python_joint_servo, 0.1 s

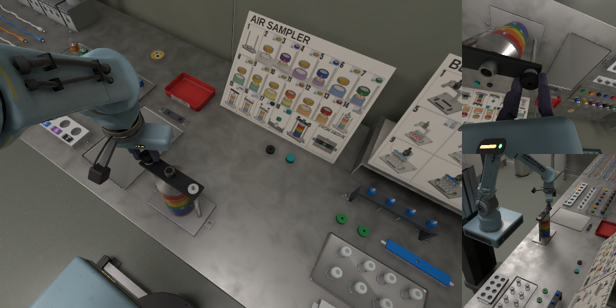R joints 3 14 34 120 -26 57 -8, 413 167 213, 0 0 -100, -50 87 0, 27. Torso joints 552. Base. Camera 285 -124 664, 45 26 -86, 55 -83 4
arm.servo_j([0.058, 0.247, 0.587, 2.089, -0.450, 0.992, -0.144])
arm.gripper.move(0.027)
torso.move(0.552)
base.move(0.000, 0.000, 0.000)

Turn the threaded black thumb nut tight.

arm.servo_j([-0.025, 0.247, 0.494, 2.072, -0.427, 0.999, 0.271])
arm.gripper.move(0.023)
